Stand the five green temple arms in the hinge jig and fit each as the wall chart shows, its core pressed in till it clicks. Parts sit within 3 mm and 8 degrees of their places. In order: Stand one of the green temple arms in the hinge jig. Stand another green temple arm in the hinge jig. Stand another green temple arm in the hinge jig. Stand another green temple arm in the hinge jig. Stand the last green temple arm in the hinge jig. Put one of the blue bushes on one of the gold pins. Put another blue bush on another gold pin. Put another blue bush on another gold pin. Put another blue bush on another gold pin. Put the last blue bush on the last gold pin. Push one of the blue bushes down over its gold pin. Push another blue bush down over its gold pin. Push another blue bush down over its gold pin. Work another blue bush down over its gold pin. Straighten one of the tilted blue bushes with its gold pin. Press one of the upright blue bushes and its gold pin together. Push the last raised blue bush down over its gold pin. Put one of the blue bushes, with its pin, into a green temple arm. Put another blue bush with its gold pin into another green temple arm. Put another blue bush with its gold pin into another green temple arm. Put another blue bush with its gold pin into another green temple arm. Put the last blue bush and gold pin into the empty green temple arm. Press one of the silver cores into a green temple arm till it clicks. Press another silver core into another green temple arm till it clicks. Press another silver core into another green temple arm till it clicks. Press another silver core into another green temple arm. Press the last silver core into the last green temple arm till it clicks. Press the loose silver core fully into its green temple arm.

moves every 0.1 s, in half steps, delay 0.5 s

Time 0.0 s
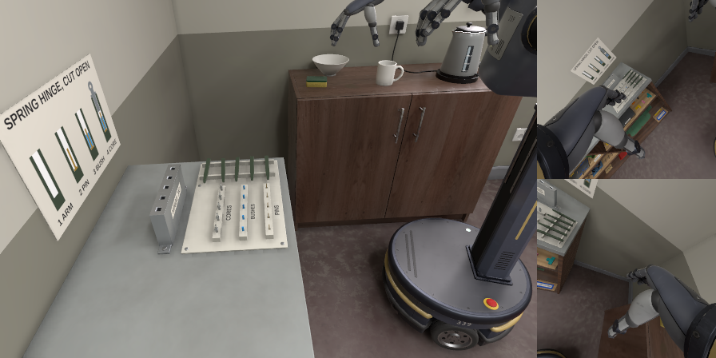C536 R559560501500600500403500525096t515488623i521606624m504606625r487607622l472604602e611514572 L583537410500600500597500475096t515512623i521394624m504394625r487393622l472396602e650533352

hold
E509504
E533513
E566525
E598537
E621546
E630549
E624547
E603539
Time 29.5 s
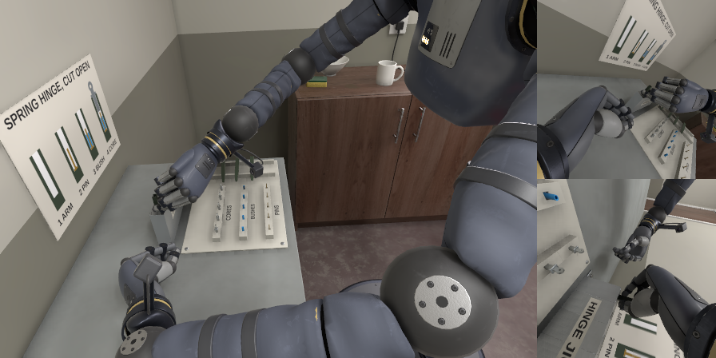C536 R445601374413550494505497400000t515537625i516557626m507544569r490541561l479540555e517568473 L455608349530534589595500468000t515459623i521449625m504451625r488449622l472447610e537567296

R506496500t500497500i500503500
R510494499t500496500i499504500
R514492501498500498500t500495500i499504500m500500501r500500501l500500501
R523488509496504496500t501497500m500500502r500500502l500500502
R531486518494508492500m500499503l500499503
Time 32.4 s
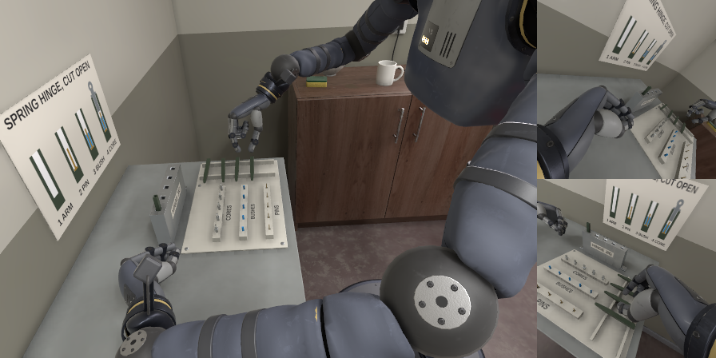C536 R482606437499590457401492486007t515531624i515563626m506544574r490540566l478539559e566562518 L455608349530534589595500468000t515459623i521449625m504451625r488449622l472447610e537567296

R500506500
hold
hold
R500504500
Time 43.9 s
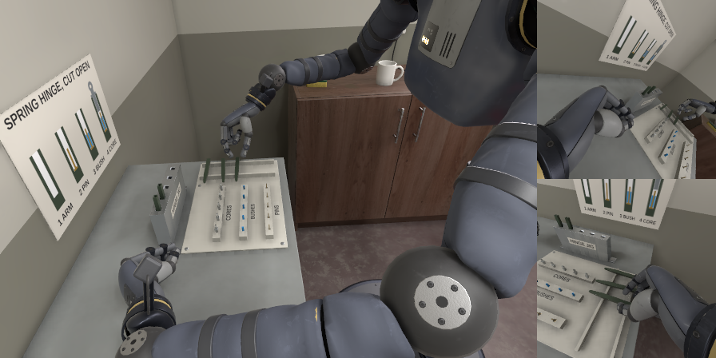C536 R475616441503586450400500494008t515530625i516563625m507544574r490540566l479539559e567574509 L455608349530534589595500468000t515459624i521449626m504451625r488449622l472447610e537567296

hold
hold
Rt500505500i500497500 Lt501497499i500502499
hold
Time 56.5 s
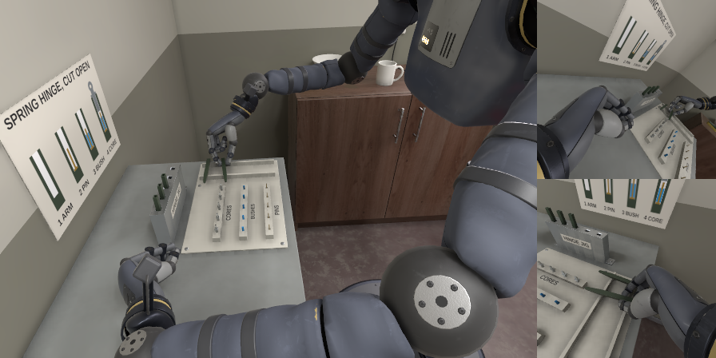C536 R465619441506586450401500488000t515537624i516558625m507544569r490541562l479540556e559578502 L455608349530534589595500468000t514459624i521449625m504451625r488449622l472447610e537567296

R490452470524476527500
R488452465528470533500
R488452463530468534500
R486452463530468536500
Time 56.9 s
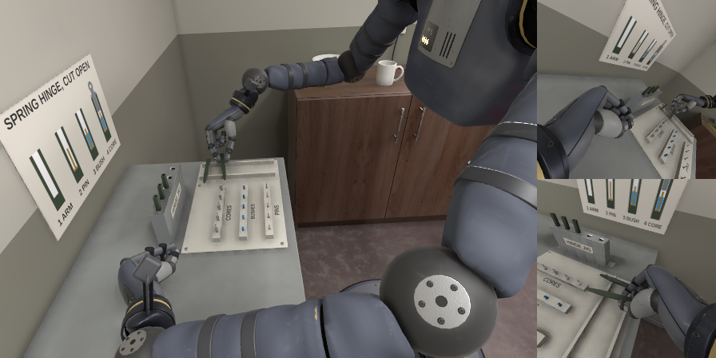C536 R465614440504588453401496485000t515537624i516558626m507544568r490541561l478540555e558577503 L455608349530534589595500468000t514459624i521449625m504451625r488449622l472447610e537567296

R488454461530468536500
R488454461530466536500
R488454463530466538500
R488456463530468538500
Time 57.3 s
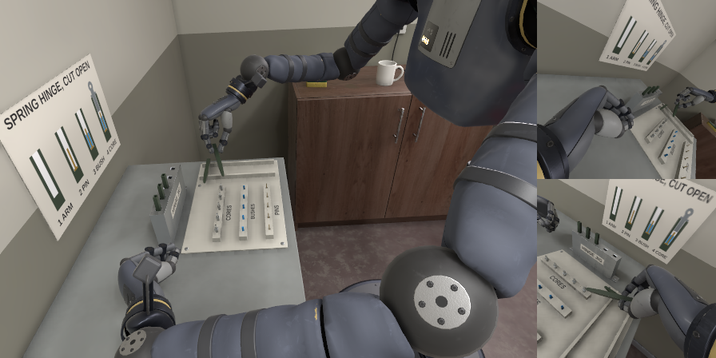C536 R461602432488596474412477458000t515537624i516558626m507544568r490541561l478540555e552575503 L455608349530534589595500468000t514459624i521449625m504451625r488449622l472447610e537567296

R488458463530468536500
R488456463530466536500
R488456463530466536500
R486460463530468536500
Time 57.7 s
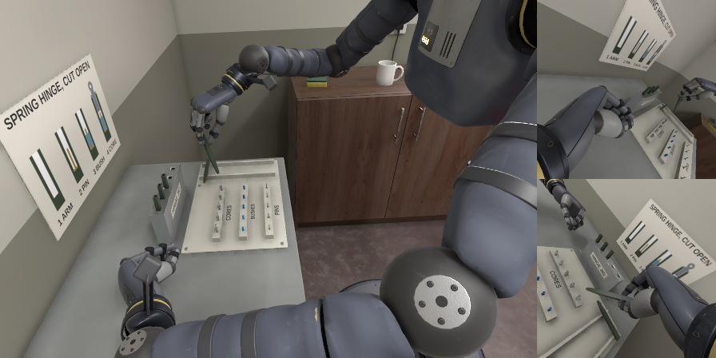C536 R457592424464593491434468432000t515537624i516558626m507544568r490541561l478540555e545572502 L455608349530534589595500468000t514459624i521449625m504451625r488449622l472447610e537567296

R484466461530468536500
R480476459530468536500
R474486455530468536500
R472498456528470535500
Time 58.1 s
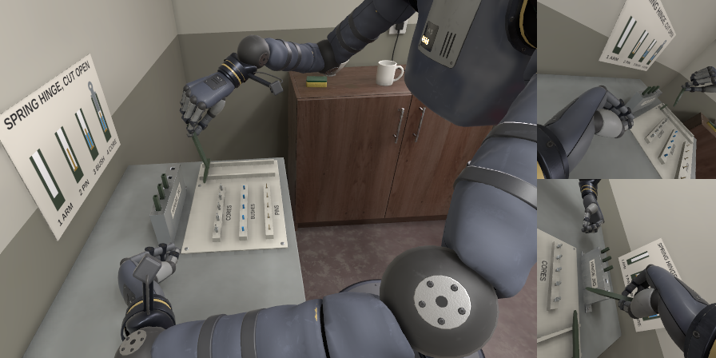C536 R454583417444583499459471413000t515537624i516558626m507544568r490541561l478540555e537568500 L455608349530534589595500468000t514459624i521449625m504451625r488449622l472447610e537567296

R472506459524474529500
R480508471517482519500
R489510483511488511500
R496508492504494506500
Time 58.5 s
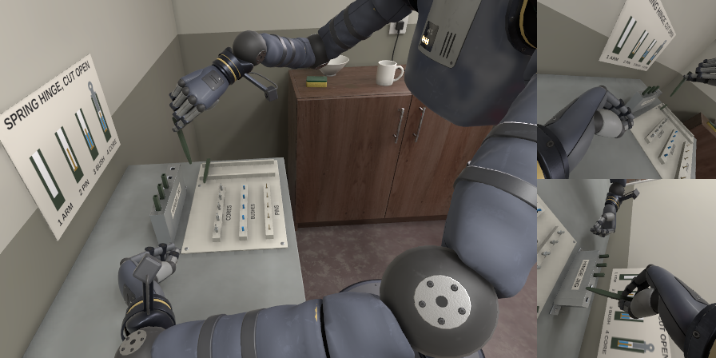C536 R448576407421561499492488401000t515537624i516558626m507544568r490541561l478540555e529564497 L455608349530534589595500468000t514459624i521449625m504451625r488449622l472447610e537567296

R498506498
hold
hold
hold
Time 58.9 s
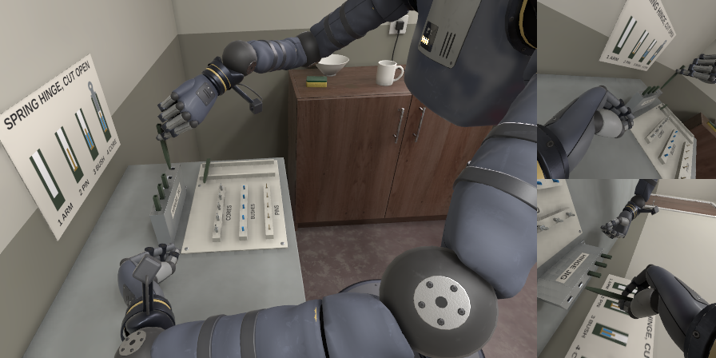C536 R444578401414551496505500400000t515537624i516558626m507544568r490541561l478540555e524562494 L455608349530534589595500468000t514459624i521449625m504451625r488449622l472447610e537567296

R502504502498500500500 Li500502499
R502508502
R500516502496500498500
R500526500
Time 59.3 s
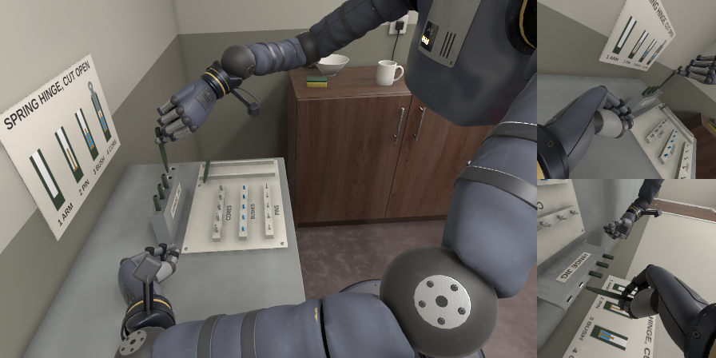C536 R443579401413550495505500400000t515537624i516558626m507544568r490541561l478540555e524562493 L455608349530534589595500468000t514459624i521449625m504451625r488449622l472447610e537567296

R500538500
R500546500
R500552500
R500558500
R500552500
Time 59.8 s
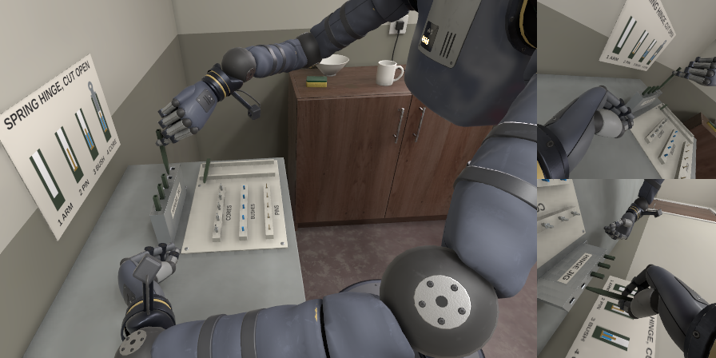C536 R443581401414550494505498400000t515537624i516558626m507544568r490541561l478540555e526564494 L455608349530534589595500468000t514459624i521449625m504451625r488449622l472447610e537567296

R502544500
R500530500
R500518500 Li500503499
hold
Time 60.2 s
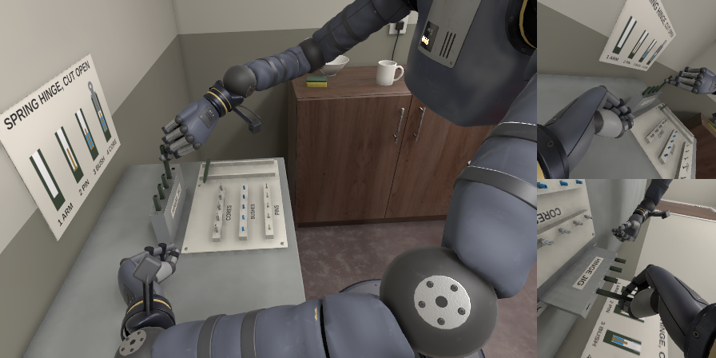C536 R443592401414550494505497400000t515537624i516558626m507544568r490541561l478540555e528568492 L455608349530534589595500468000t514459624i521449625m504451625r488449622l472447610e537567296

Li499503499
hold
hold
Rt501502499i501497499
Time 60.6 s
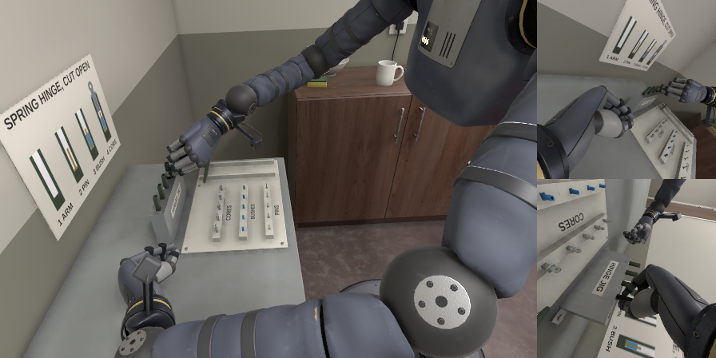C536 R443601401414550494505498400000t515537624i516558626m507544568r490541561l478540555e530570491 L455608349530534589595500468000t514459624i521449625m504451625r488449622l472447610e537567296

R502498500t500501500i500500501
R504498500t500499500i500502500
R506496500t500497500i500503500
R510494501t500496500i499504499
R514492501498500498500t500496500i499504500m500500502r500500501l500500501
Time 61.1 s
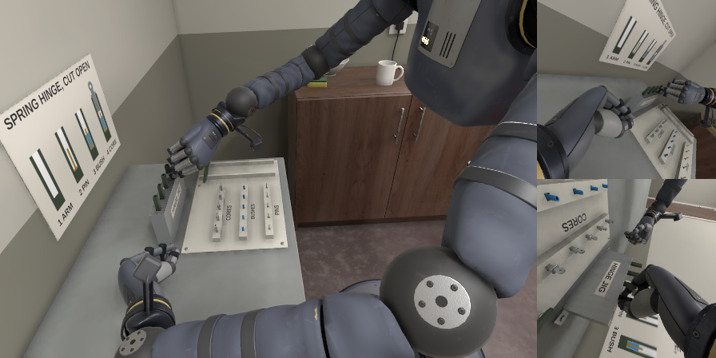C536 R443601401414550494505498400000t515536625i516558626m507544568r490541561l478540555e530570491 L455608349530534589595500468000t514459624i521449625m504451625r488449622l472447610e537567296

R520490505496504496500r500500502l500499502
R527486511494508492500i500501500m500500502r500499503l501499503
R523488519487516485500m500500502r500499503l501499503
R515494525479522477500m499500502l500500502
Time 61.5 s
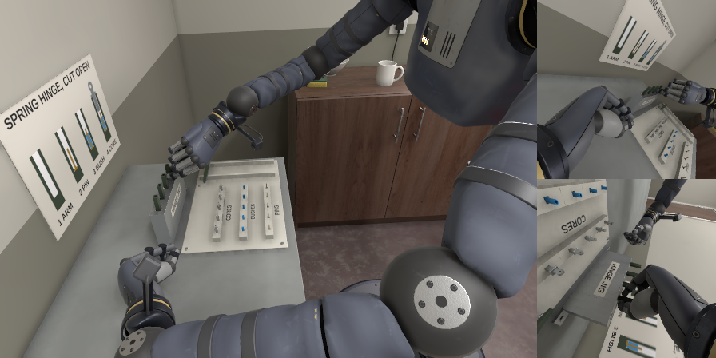C536 R445600401414550494505498400004t515533625i516561626m507544568r490541561l478540555e531571491 L455608349530534589595500468000t514459624i521449625m504451625r488449622l472447610e537567296

R508500530474526469500m499500502r500500502
R504504534472530467500m500500502l500500501
R502506534470532466500
R500506536470532466500m500500501
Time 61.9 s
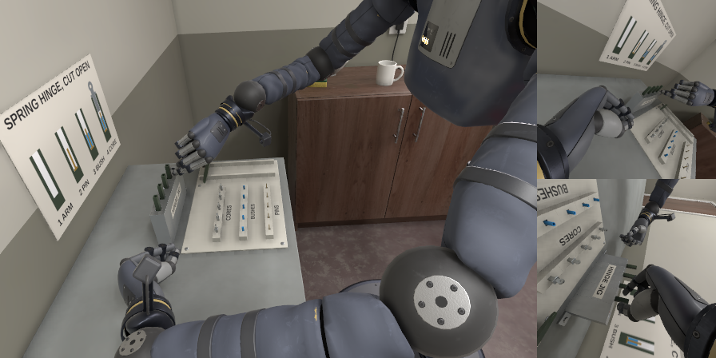C536 R450598403417556497498491400008t515531625i515563626m507544571r491540564l479539558e535573493 L455608349530534589595500468000t514459624i521449625m504451625r488449622l472447610e537567296

R500504536470532466500
R502506536470532466500
R502506536470532466500m500500501
R500506538470532466500
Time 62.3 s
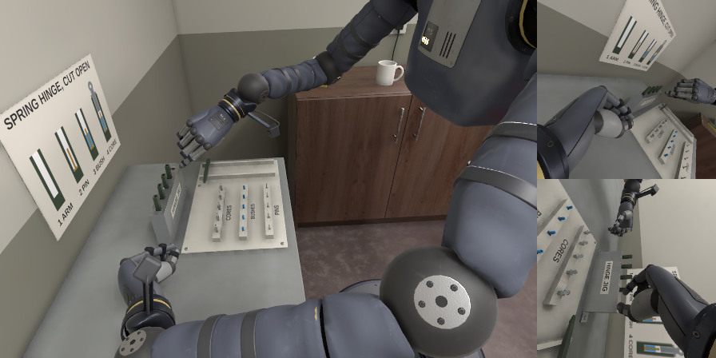C536 R451599411433574499473474407008t515531625i515563626m506544573r491540566l479539559e541576493 L455608349530534589595500468000t514459624i521449625m504451625r488449622l472447610e537567296

R500508540472532465500e518514491
R500508540472532467500e518514491
R500508538470532468500
R500508538470532466500
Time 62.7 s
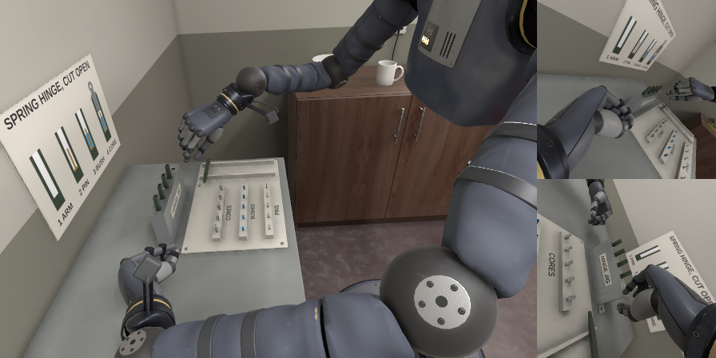C536 R452601419454589494444465425008t515531625i515563626m506544574r491540566l479539559e545579493 L455608349530534589595500468000t514459624i521449625m504451625r488449622l472447610e537567296

R500508540472532465500
R500510540472532465500
R502512540470532466500
R502510538472530467500
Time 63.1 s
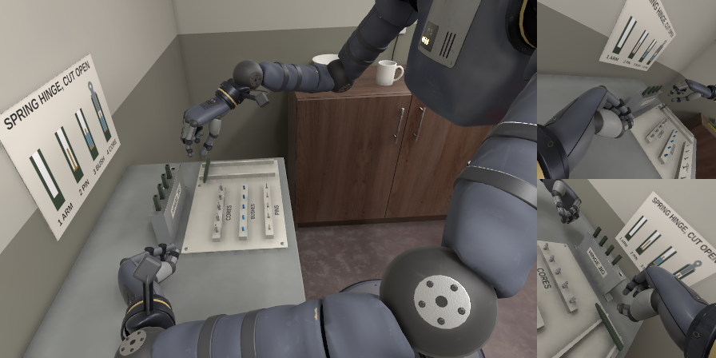C536 R453603427475595481419469450008t515531625i515563626m506544574r491540566l479539559e549581492 L455608349530534589595500468000t514459624i521449625m504451625r488449622l472447610e537567296

R502514532476526473500
R501520524483520479500
R501524514489512487500
R500522506496506494500
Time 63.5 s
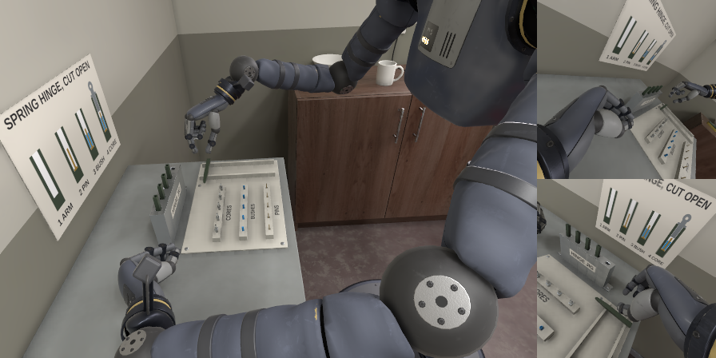C536 R454605435494593463404485477008t515531625i515563626m506544574r491540566l479539559e551582492 L455608349530534589595500468000t514459624i521449625m504451625r488449622l472447610e537567296

R500518504
R500512502500500500500
hold
hold
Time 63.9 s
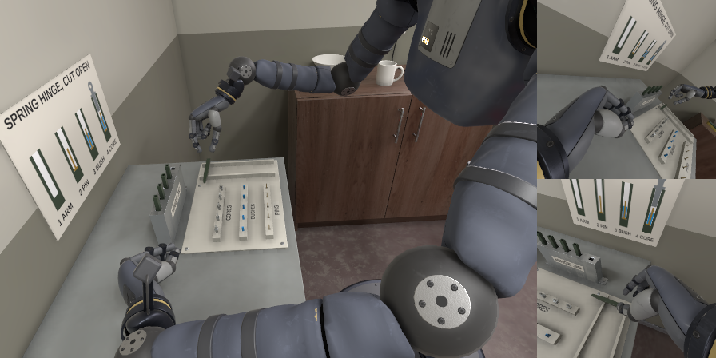C536 R455609440502587450400499494008t515531625i515563626m506544574r491540566l479539559e553583491 L455608349530534589595500468000t514459624i521449625m504451625r488449622l472447610e537567296

hold
R500504500
R500512500
R502520500
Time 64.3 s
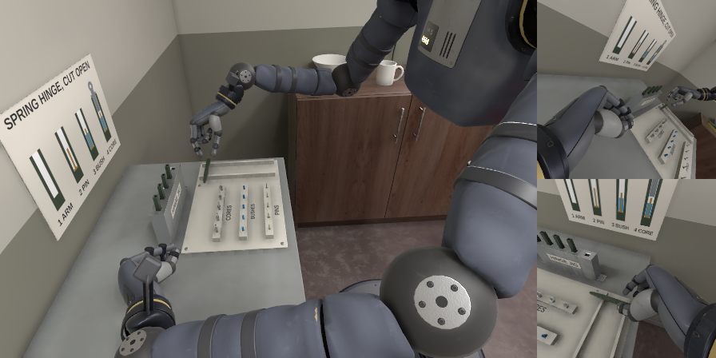C536 R455612440502586450400500495008t515531625i515563626m506544574r491540566l479539559e553584491 L455608349530534589595500468000t514459624i521449625m504451625r488449622l472447610e537567296

R502524500 Li500502499
R500524500
R500520500 Li500502500
R500514500
R500510500 Li500503499
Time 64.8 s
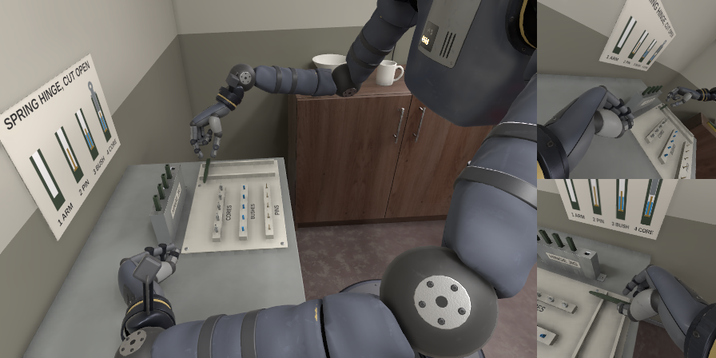C536 R455614440502586450400500495008t515531625i515563626m506544574r491540566l479539559e554584490 L455608349530534589595500468000t514459624i521449625m504451625r488449622l472447610e537567296

hold
hold
Rt500505500i500495500
Rt500506500i501494500
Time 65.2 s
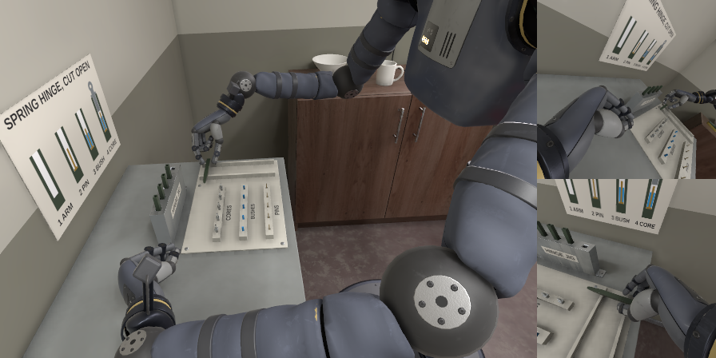C536 R455618440502586450400500495008t515531625i515563626m506544574r491540566l479539559e554585490 L455608349530534589595500468000t514459624i521448626m504451625r488449622l472447610e537567296

Rt500506500i501493500
Rt500506500i501493500
Rt500503499i500496499
Rt500505498i500495497m500500497r499501498l500500498
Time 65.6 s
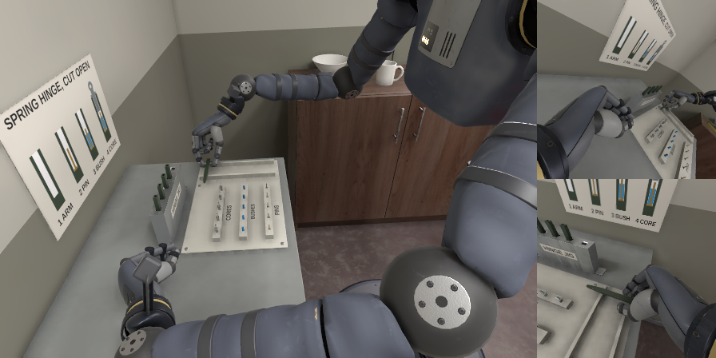C536 R455619440502586450400500495006t515532625i515562626m506544574r491540566l479539559e555585489 L455608349530534589595500468000t514459624i521449625m504451625r488449622l472447610e537567296

Ri501495497r500500497
Rm500500497r500500497l500500497
Rm500500497r500500497
hold
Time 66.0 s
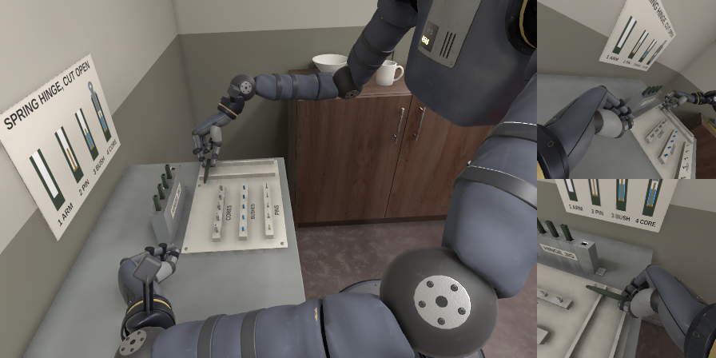C536 R455619440502586450400500495000t515536625i516557627m506544574r491540566l479539559e554585489 L455608349530534589595500468000t514459624i521449625m504451625r488449622l472447610e537567296

Rm500500498r500501498l500501499
hold
R500494500
R500486500 Li499503499
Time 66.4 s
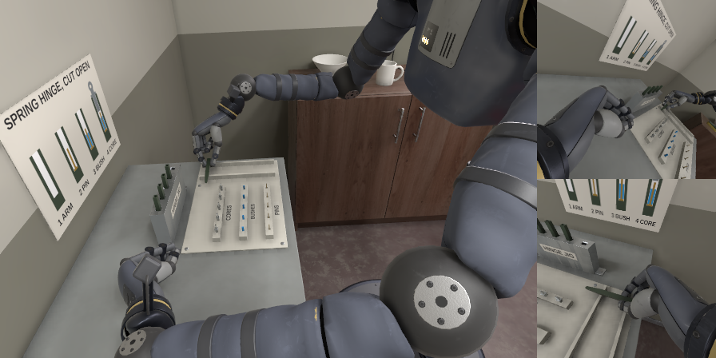C536 R455619440502586450400500495000t515536625i516557626m506544569r490541561l478540556e555585489 L455608349530534589595500468000t514459624i521449625m504451625r488449622l472447610e537567296

R500474498504498504500
R500464494508492508500
R497456486513484515500
R497454480519478523500
R497456476526474529500 Li500503499
R496456472528470531500
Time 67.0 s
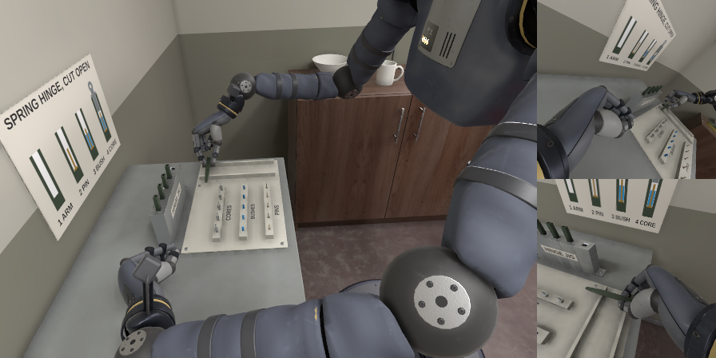C536 R455617440502587450400499495000t515536625i516557626m506544569r490541561l478540555e554585490 L455608349530534589595500468000t514459624i521449625m504451625r488449622l472447610e537567296

R496456470530468532500
R494456472530468534500
R496458472528468533500
R496458472528468533500
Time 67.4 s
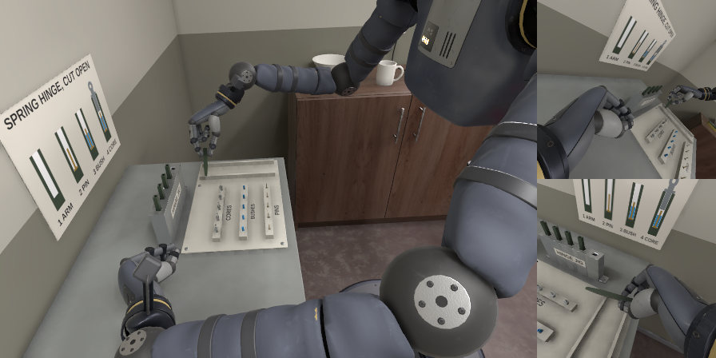C536 R454608437495592461403487481000t515536625i516557626m506544569r490541561l478540555e552582492 L455608349530534589595500468000t514459624i521449626m504451625r488449622l472447610e537567296

R496460472530468534500
R496460472530470534500t502505499m500500499
R498458472530470532500
R497460474530468532500
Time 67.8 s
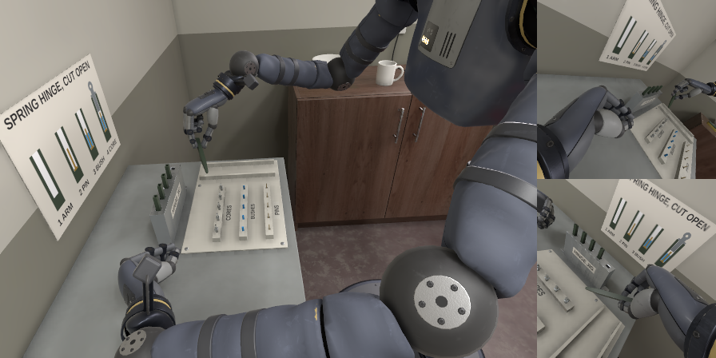C536 R452599432478596480416471454000t515536625i516557626m506544569r490541561l478540555e547579495 L455608349530534589595500468000t514459624i521449626m504451625r488449622l472447610e537567296

R497460474528468533500
R497462474528468533500
R494466472530468534500
R492474472530468534500
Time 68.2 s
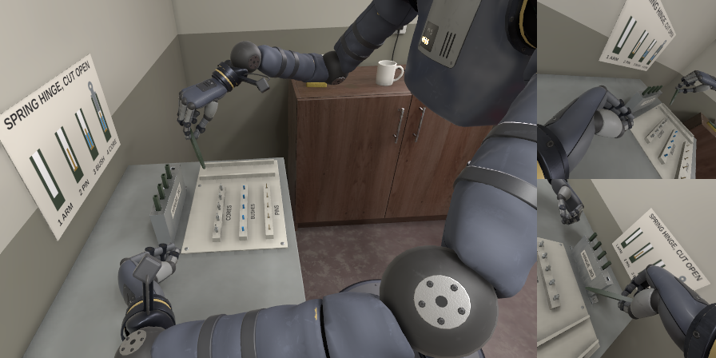C536 R451589426457590494438466429000t515536625i516557626m506544568r490541561l478540555e543575497 L455608349530534589595500468000t514459624i521449626m504451625r488449622l472447610e537567296

R488482469530468532500
R484492467528470533500
R482502469526472529500
R484506473521476523500
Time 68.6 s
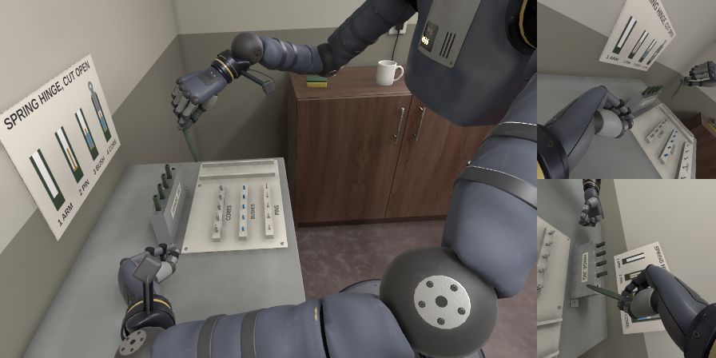C536 R449579420434575501470475408000t516536625i516557626m506544568r490541561l478540555e537569499 L455608349530534589595500468000t514459624i521449626m504451625r488449622l472447610e537567296

R489508483513484515500
R495510490507492510500
R500510496504496504500
R500506498
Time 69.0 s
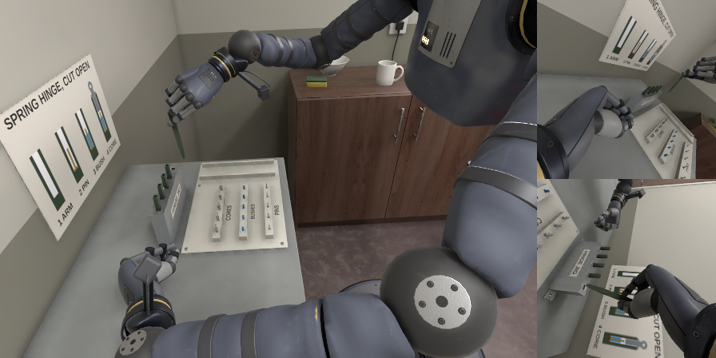C536 R445576413419559499494490401000t516536625i516557626m506544568r490541561l478540555e531565499 L455608349530534589595500468000t514459624i521449626m504451625r488449622l472447610e537567296

R500502500500500500500
hold
Rt499505498i500496499
hold
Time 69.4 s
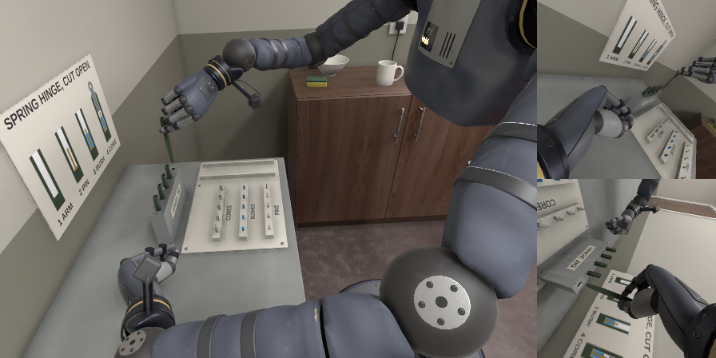C536 R443578410413550495505500400000t516536625i516557626m506544568r490541561l478540555e530564498 L455608349530534589595500468000t514459624i521449626m504451625r488449622l472447610e537567296

hold
R500504500500500502500
R500510500502500504500
R500518500504500504500
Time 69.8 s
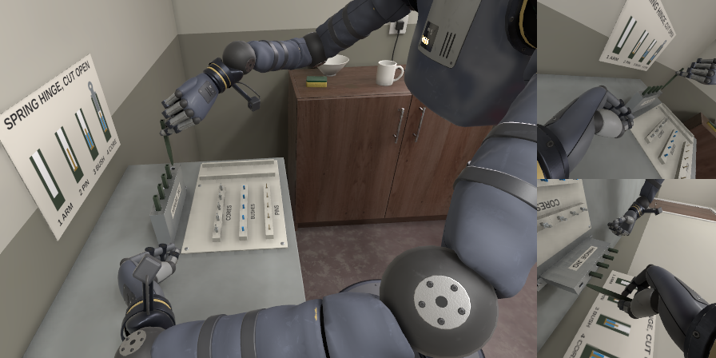C536 R443579410413550495505500400000t516536625i516557626m506544568r490541561l478540555e530564498 L455608349530534589595500468000t514459624i521449626m504451625r488449622l472447610e537567296

R500526500
R500536500502500502500
R502546500t502504499
R500556500
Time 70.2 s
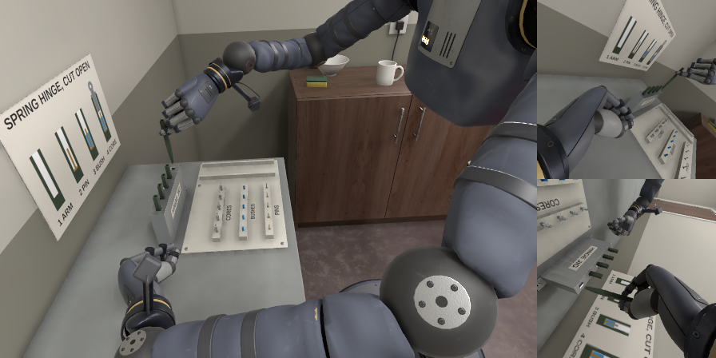C536 R443579410413549495505500400000t515536624i516558626m506544568r490541561l478540555e530564498 L455608349530534589595500468000t514459624i521449626m504451625r488449622l472447610e537567296

R500562500
R500558500
R500548502
R500532502
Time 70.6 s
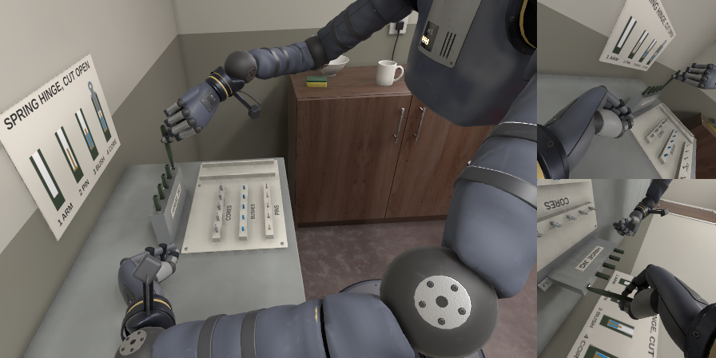C536 R443586410412547496505502400000t514536624i516558626m506544568r490541561l478540555e532567497 L455608349530534589595500468000t514459624i521449626m504451625r488449622l472447610e537567296

R500518500
R500508500
hold
Rt504503499
